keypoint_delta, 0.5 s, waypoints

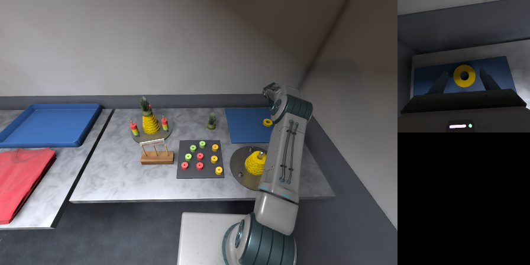R 501 653 698, 56 82 -2, -4 0 -100, 76. Base. Camera 715, 0 75 67, 100 0 0

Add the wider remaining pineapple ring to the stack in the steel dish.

R503530499500499501500499501 B500500500
